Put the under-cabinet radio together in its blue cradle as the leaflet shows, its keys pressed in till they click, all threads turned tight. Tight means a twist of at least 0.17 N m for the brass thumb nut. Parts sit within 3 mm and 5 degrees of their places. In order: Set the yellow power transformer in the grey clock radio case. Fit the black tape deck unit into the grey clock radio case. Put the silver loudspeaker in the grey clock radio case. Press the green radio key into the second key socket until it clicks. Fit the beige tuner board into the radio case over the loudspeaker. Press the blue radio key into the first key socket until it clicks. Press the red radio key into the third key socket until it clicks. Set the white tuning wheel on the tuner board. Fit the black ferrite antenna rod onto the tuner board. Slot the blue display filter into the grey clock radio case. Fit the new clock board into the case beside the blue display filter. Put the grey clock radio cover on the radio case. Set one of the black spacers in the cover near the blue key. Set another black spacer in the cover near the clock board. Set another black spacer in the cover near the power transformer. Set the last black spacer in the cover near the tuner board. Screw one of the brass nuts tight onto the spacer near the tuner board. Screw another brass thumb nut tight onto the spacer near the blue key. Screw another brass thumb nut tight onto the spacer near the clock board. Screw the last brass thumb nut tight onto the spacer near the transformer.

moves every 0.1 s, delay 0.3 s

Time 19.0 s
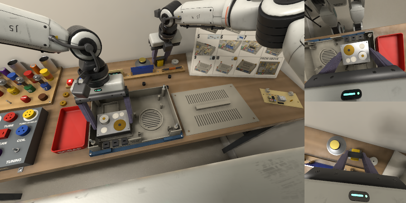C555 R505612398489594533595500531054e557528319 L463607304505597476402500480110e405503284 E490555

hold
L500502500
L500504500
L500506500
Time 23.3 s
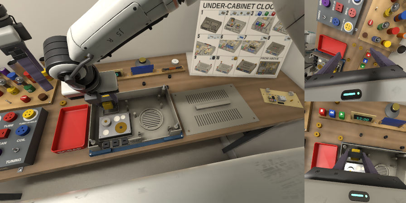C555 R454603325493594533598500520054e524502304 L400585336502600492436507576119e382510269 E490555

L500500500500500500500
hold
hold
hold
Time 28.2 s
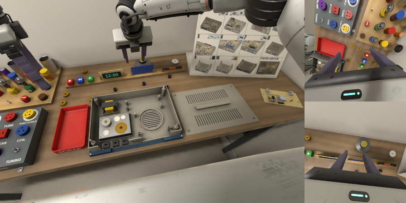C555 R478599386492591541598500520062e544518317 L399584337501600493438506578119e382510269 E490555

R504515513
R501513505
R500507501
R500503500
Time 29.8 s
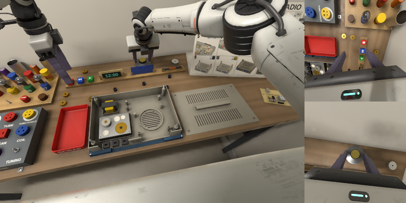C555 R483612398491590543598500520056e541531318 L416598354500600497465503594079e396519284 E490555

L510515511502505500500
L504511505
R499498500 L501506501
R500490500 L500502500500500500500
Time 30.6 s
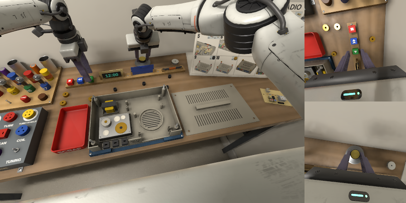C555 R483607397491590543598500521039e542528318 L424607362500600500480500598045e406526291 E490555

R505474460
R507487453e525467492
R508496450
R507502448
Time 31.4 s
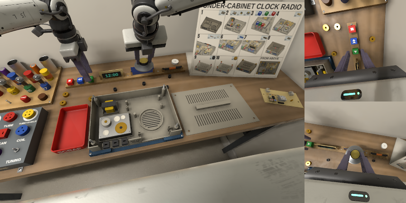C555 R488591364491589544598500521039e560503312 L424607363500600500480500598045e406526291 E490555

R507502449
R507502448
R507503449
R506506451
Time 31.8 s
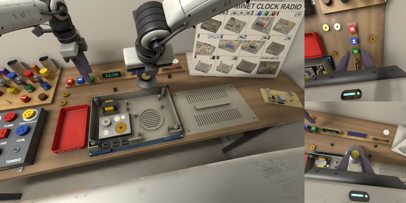C555 R491592344491589544598500521039e563497309 L424607363500600500480500598045e406526291 E490555

R505509455e486493497
R504517466
R503523477
R502523488
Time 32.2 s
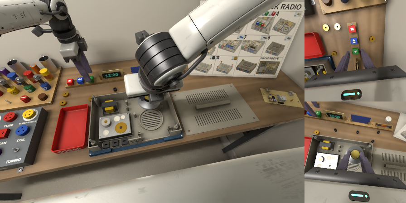C555 R493594322491590544598500521039e562493307 L424607363500600500480500598045e406526291 E490555

R501518495
R500511498
R500504500
hold
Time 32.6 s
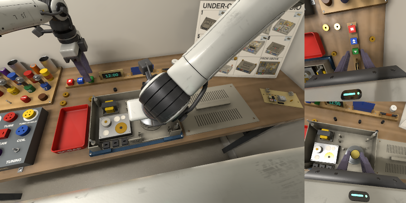C555 R495604313491590543598500521039e554497309 L424607363500600500480500598045e406526291 E490555

R500500500
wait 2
R500502500 L500506501500501500500
R501505499 L499512501500502500500
R500506499 L500515501
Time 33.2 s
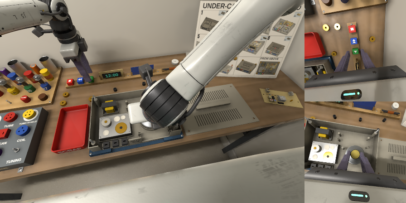C555 R495605313491590543598500521039e553498310 L424607363500600500480500598045e406526291 E490555

R500506500 L500513500500501500460
R500506500 L500507500500500500460
R500505500 L500503500500500500460
R500503500
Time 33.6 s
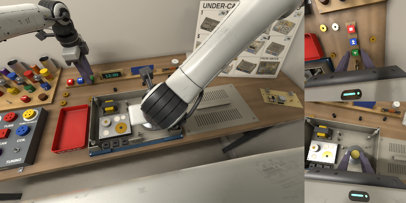C555 R495608313491590543598500521039e552499311 L424612363500600500481500598045e407529292 E490555

hold
hold
L500499500500500500468
hold
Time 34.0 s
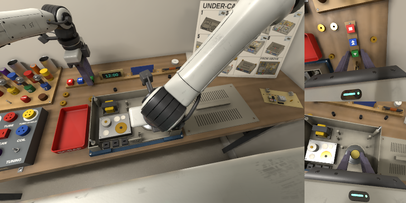C555 R495610313491590543598500521039e551501311 L424614363500600500482500598043e407530292 E490555

hold
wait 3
R500500500500501500510 L500490500
L500477499
R500500500500500500500 L502464496e496477495
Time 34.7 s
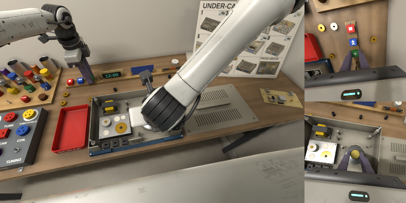C555 R495610313491590543598500521039e551501311 L424614363500600500482500598025e407530292 E490555

L504458491e493471491
L511460480
R500498500 L517469469
R500489500 L522482460
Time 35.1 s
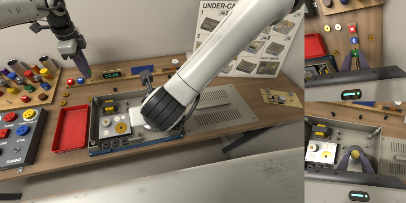C555 R495609313491590543598500520049e551501311 L425599361500600501482499598025e404520289 E490555

R502478500500501500488e510481491 L525494455
R512469504499504502500 L525500454499499499500
R524468510497508503500 L525502454
R536482514495512505500 L527503454e492488488
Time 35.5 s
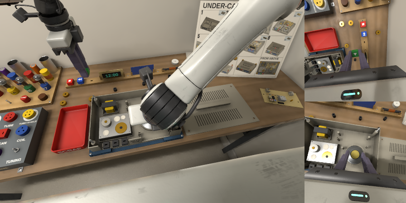C555 R495606313491590543598500520049e552499311 L433590347499600501482499598025e398512283 E490555

R543497516495516506500 L526503454
R547504517495517506500 L525503453
R547506517494517505500e563527487 L526502454
R546506515494518505500e564541485 L526502454
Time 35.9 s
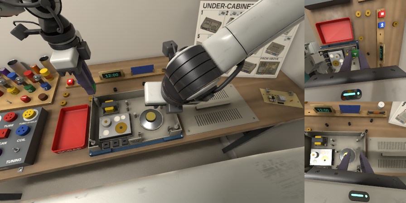C555 R510596319491592539600509502037e577494304 L445591324500600501481499598025e391505275 E490555

R547506515495518505500e560545478 L526503454499499500500
R548505515495518504500e551538472 L525505455
R547505513495518504500e543532468 L523509458
R546505512495518504500e535527467 L518517468
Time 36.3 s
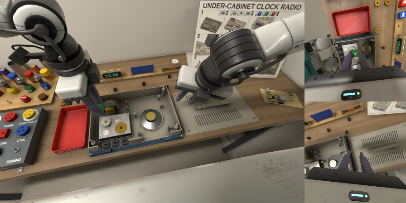C555 R530599325493594532595516475037e606509296 L457592304500600501480499598025e392500273 E490555

R547506512495518504500e528522467 L512523479
R546505511495518503500e522521470 L506523489
R546505510496518503500e517520472 L503519496
R546505509496518503500e514517474 L501512499
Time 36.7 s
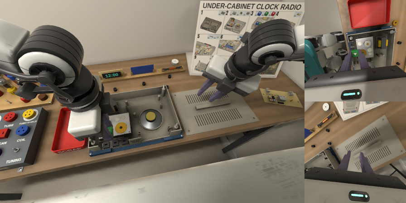C555 R551601331494596526583519448037e622522281 L465599289500600500480500598025e398499277 E490555

R546505508495518502500 L500505500
R546505507495518502500
R545505506495518502500
R546505505495518502500
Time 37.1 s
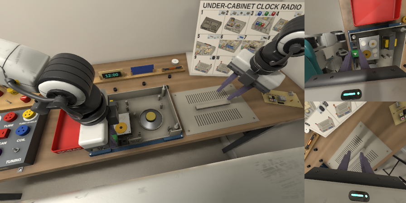C555 R572603335496598520565518426037e629530270 L465605288500600500480500598025e399502280 E490555

R546505505496519501500
R545505504496519501500
R545505503495518501500
R545505502495518500500
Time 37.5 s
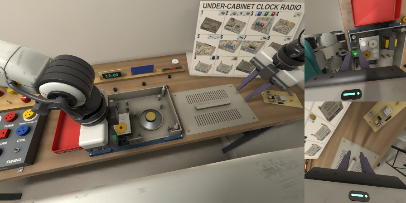C555 R592606337497599514540514410037e631534263 L465605288500600500480500598025e399502280 E490555

R545505502496518500500
R545505501496518500500
R543505500496518499500
R538504499497516499500
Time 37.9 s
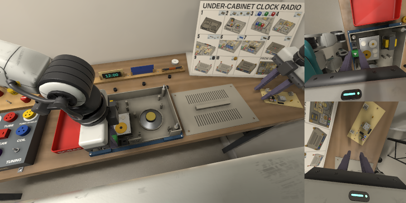C555 R612608338498600507513507401037e632535261 L465605288500600500480500598025e400502280 E490555

R533503499497514499500
R526503499498510499500
R518502499498507499500
R510501500499504499500
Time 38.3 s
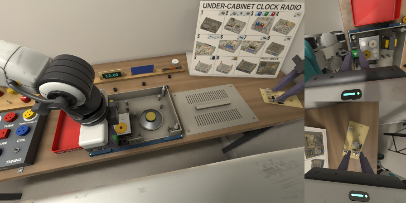C555 R630610338499600502488502401037e631535262 L465605288500600500480500598025e399502280 E490555

R505500500500502499500
hold
hold
hold
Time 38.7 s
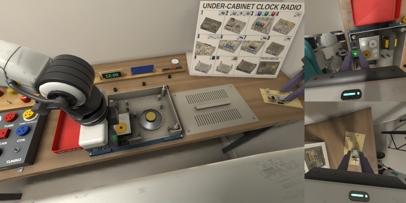C555 R635610338500600500481500402037e631534263 L465605288500600500480500598025e400502280 E490555

hold
hold
R500501501
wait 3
R500505499 L501502499
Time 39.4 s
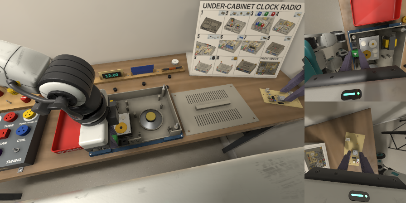C555 R635611338500600500481500402037e631534263 L465605288500600500480500598025e400502280 E490555

R500511498 L501504499
R500513498 L501506500
R500511500500501500463 L501507500
R500506501 L500508500
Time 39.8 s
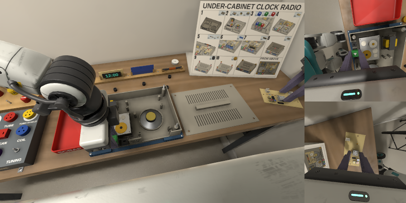C555 R635613338500600500481500402037e631535263 L466606288500600500480500598025e400502280 E490555

R500502500 L500508500
L500509500
L500510500
L500511500
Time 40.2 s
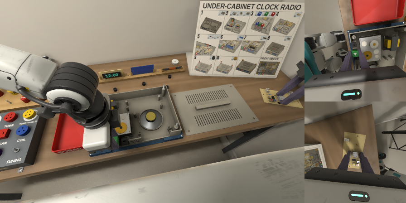C555 R635616338500600500480500402037e631535264 L466608288500600500480500598025e401504281 E490555

L500514500
hold
hold
hold
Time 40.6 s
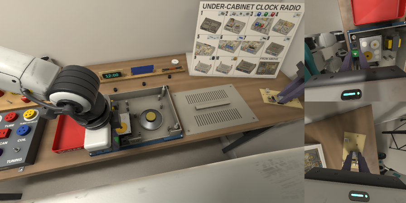C555 R635616338500600500480500402021e631535264 L466610289500600500480500598025e401505282 E490555

hold
hold
R500500502
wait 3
L500510500
L500507500
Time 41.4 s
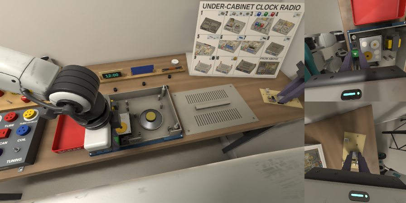C555 R635616338500600500480500402021e631535265 L466609289500600500480500598025e401505282 E490555

L500503500
L500500500
L500499500
hold
hold
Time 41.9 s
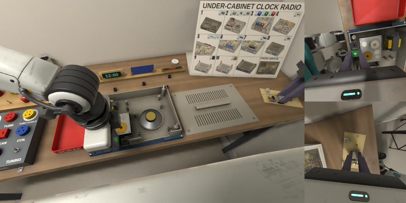C555 R635616338500600500480500402021e631535264 L466609288500600500480500598025e401504282 E490555

R498491500 L500499500500500500510
R494481500500499500500 L500499500500500500508
R481476499500497500500
R466477497500496500500
R456483497500496500500
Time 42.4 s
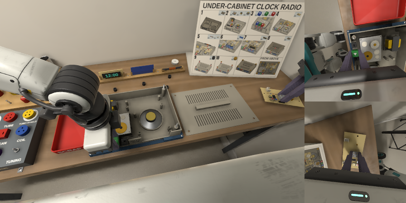C555 R635613338500600500480500402021e631535264 L466609288500600500480500598025e401504282 E490555

R451490497499495501500 L500499500
R450493496499495501500 L500490500
R450493496500495501500 L499479501500500500511
R449493496500495501500 L496468505e492484485
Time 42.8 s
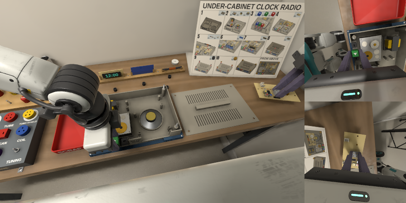C555 R616604337501600500487500401021e631534263 L466609288500600500480500598033e401504282 E490555

R449493496500495501500 L491461512
R450492496500494500500e491490520 L482468524
R449492496499494500500e490487523 L475480535
R449492497500495501500e488487524 L471493540
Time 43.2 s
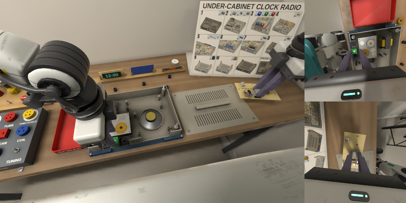C555 R594601335500600500495500400021e629532269 L464595291500600500480500598034e396498275 E490555

R450494496500495501500 L470503542
R450493497500495501500 L470507542
R449492497500495501500 L469507542
R449492496500495501500 L469506542e498510504
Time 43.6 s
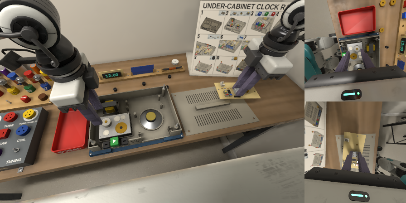C555 R571597333501600500504500400021e624526280 L452591308501600500480501598044e389502272 E490555

R450492496500495500500 L469506542e501509506
R451493497500495500500 L470506542e503511508
R453493497500495501500 L470507542e505512510
R459494497500495501500 L470506542
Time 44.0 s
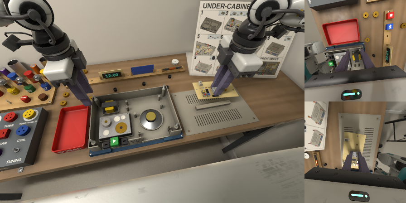C555 R549594331501600500511500401021e613521293 L438593326500600499480501598044e388507274 E490555

R466495498500496501500 L470505542
R474496498e480492512 L471506542
R482497499500498501500 L473508540
R490498499 L479514532
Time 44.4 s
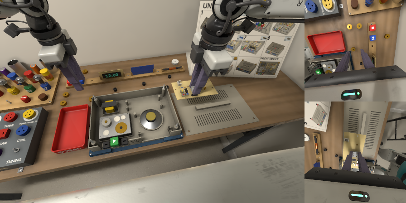C555 R530591330501600500518500402021e600517304 L424596345500600499480501598044e391514279 E490555

R495499499 L485519523
L492520514
L497517507
L499511502
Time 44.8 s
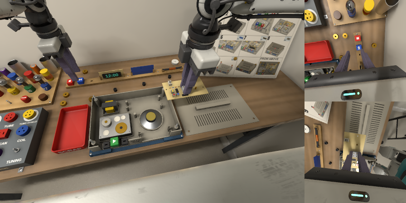C555 R525591329500600500520500402021e596515306 L414602359500600499480501598044e399522287 E490555

L500505501
hold
hold
hold
